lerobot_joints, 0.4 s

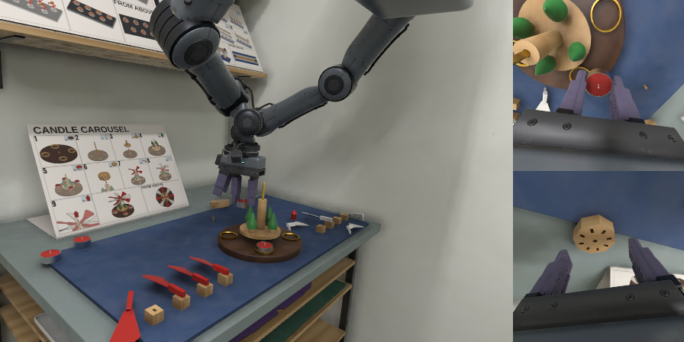R joints 31 5 -17 38 -37 -48 15, 568 -143 914, 15 23 -96, -53 84 12, 82. L joints 44 7 -87 71 -69 -41 69, 354 -14 952, 0 0 -100, 97 24 0, 35. Torso joints 717. Base. Camera -207 644 1203, 61 -77 -19, -77 -63 7
{"right_j1.pos": 31.2, "right_j2.pos": 4.9, "right_j3.pos": -17.5, "right_j4.pos": 37.9, "right_j5.pos": -37.2, "right_j6.pos": -48.4, "right_j7.pos": 14.7, "right_grip.pos": 87, "left_j1.pos": 44.3, "left_j2.pos": 6.9, "left_j3.pos": -86.6, "left_j4.pos": 71.0, "left_j5.pos": -68.7, "left_j6.pos": -41.1, "left_j7.pos": 68.8, "left_grip.pos": 37, "t1.pos": 717.3, "forward.pos": 0.0, "left.pos": 0.0, "turn_left.pos": 0.0}

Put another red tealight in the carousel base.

{"right_j1.pos": 31.2, "right_j2.pos": 4.9, "right_j3.pos": -17.5, "right_j4.pos": 37.9, "right_j5.pos": -37.1, "right_j6.pos": -48.3, "right_j7.pos": 14.6, "right_grip.pos": 87, "left_j1.pos": 41.0, "left_j2.pos": 0.0, "left_j3.pos": -89.5, "left_j4.pos": 61.1, "left_j5.pos": -61.2, "left_j6.pos": -41.6, "left_j7.pos": 65.4, "left_grip.pos": 0, "t1.pos": 717.3, "forward.pos": 0.0, "left.pos": 0.0, "turn_left.pos": 0.0}
